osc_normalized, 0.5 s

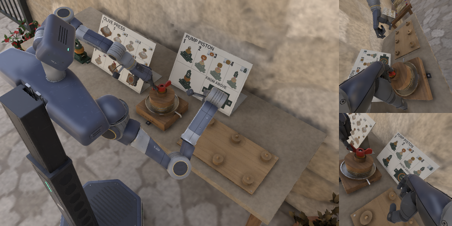R 499 -329 201, -8 15 -98, 87 49 0, 28, tips 16 17 106, 16 77 108, 6 44 74, -10 40 66, -22 39 59. L 437 -23 190, 16 6 -99, -41 91 -1, 65, tips 15 7 125, 13 -104 124, 6 -43 74, -10 -40 66, -21 -40 59. Base. Camera -343 -845 1315, 49 42 -76, 65 -76 0

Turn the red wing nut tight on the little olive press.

[0.003, 0.001, -0.001, 0.000, 0.000, 0.000, 0.41, 0.000, 0.000, 0.000, 0.000, 0.000, 0.000, 0.000, 0.000, 0.000, 0.000, 0.000, 0.000, 0.000, 0.000, 0.000, 0.004, -0.041, 0.315, 0.014, -0.001, 0.011, -0.33, 0.000, 0.000, 0.000, 0.009, -0.019, -0.003, 0.000, 0.000, 0.000, 0.000, 0.000, 0.000, 0.000, 0.000, 0.000, 0.000, 0.000, 0.000]
